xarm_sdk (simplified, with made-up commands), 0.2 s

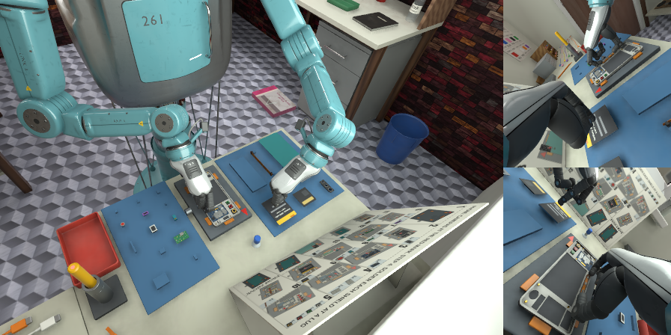R 403 -98 19, 1 -6 -100, 100 -3 1, 25, tips 16 19 106, 16 74 108, 6 44 66. L 523 65 51, 0 -1 -100, -9 100 -1, 0, tips 21 -44 80, 17 -47 124, 6 -44 74. Base. Camera 761 -257 641, -47 42 -77, 58 81 9
right.set_servo_cartesian([402.9, -98.2, 19.0, 179.4, 3.2, 88.2])
right.set_gripper_position(224)
right.move_thumb(16.4, 19.1, 106.5)
right.move_index(16.3, 74.4, 107.7)
right.move_middle(6.3, 44.5, 66.3)
left.set_servo_cartesian([523.2, 65.3, 51.4, -179.7, 0.2, -174.9])
left.set_gripper_position(0)
left.move_thumb(20.9, -43.9, 80.3)
left.move_index(17.4, -46.7, 124.2)
left.move_middle(5.9, -43.6, 74.1)
base.move(0.0, 0.0, 0.0)

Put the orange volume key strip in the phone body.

right.set_servo_cartesian([402.9, -98.5, 19.0, 179.4, 3.2, 88.2])
right.set_gripper_position(229)
right.move_thumb(16.4, 18.1, 106.5)
right.move_index(16.3, 75.4, 107.7)
right.move_middle(6.3, 44.0, 67.0)
left.move_thumb(20.9, -44.0, 80.3)
left.move_index(17.1, -47.4, 124.7)
left.move_middle(6.3, -43.7, 74.1)
